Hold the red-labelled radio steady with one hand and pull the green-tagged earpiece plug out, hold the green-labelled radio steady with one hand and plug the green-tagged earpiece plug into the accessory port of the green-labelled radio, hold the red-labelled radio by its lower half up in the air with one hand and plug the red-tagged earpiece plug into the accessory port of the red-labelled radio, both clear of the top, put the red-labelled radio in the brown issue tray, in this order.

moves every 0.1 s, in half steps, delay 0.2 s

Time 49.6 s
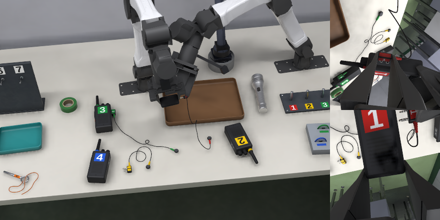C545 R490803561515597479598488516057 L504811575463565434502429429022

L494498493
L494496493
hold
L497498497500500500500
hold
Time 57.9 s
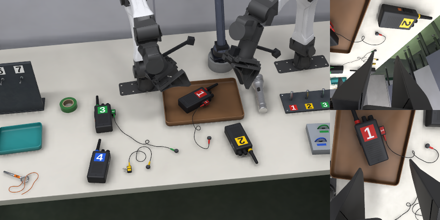C545 R502814595541591499545479413074 L550806578467585460539474412034

hold
hold
hold
hold
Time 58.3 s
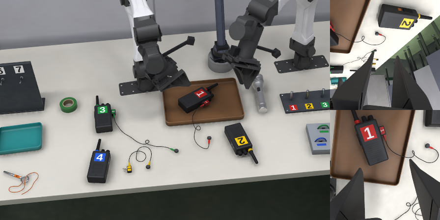C545 R502814595541591499545479413074 L550806578467585460539474412034

hold
hold
hold
hold
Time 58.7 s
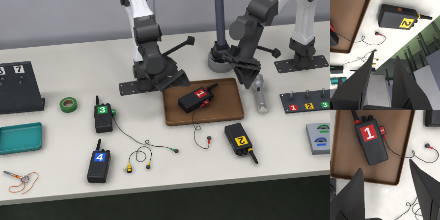C545 R502814595541591499545479413074 L550806578467585460539474412034

done
